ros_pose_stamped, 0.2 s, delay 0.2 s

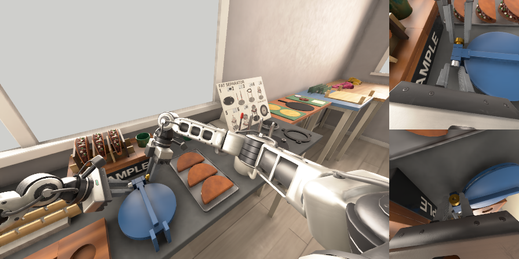R 508 -110 43, -10 47 -88, -99 -3 10, 26. L 506 -22 36, 21 -70 -68, -96 -3 -26, 22. Base. Head -32 30. Camera 116 -48 444, 73 -46 -50, -54 -84 0
right_pose: {position: {x: 0.5085, y: -0.1097, z: 0.0428}, orientation: {x: -0.687, y: 0.682, z: 0.209, w: 0.136}}
right_gripper: {position: 0.0256}
left_pose: {position: {x: 0.5056, y: -0.0220, z: 0.0362}, orientation: {x: 0.624, y: -0.673, z: 0.356, w: 0.176}}
left_gripper: {position: 0.0223}
base: {forward: 0.0000, left: 0.0000, turn_left: 0.000}
head: {pan: -0.566, tilt: 0.525}

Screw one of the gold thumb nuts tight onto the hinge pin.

right_pose: {position: {x: 0.5055, y: -0.1091, z: 0.0430}, orientation: {x: -0.711, y: 0.653, z: 0.102, w: 0.240}}
right_gripper: {position: 0.0158}
left_pose: {position: {x: 0.5069, y: -0.0207, z: 0.0362}, orientation: {x: 0.670, y: -0.638, z: 0.258, w: 0.278}}
left_gripper: {position: 0.0254}
head: {pan: -0.565, tilt: 0.525}
